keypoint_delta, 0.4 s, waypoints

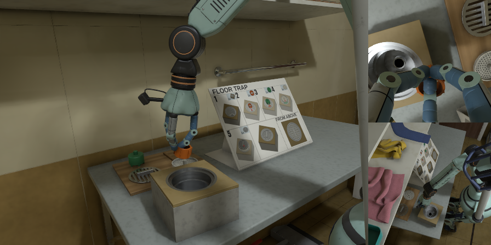R -35 211 588, -18 98 6, 35 1 94, 0, tips 0 -7 146, 7 4 146, -8 5 146. Base. Camera 369, -2 25 97, 100 6 0

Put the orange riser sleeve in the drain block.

R522505445487496511496499495t500510495i488494493m514491492 B500500500
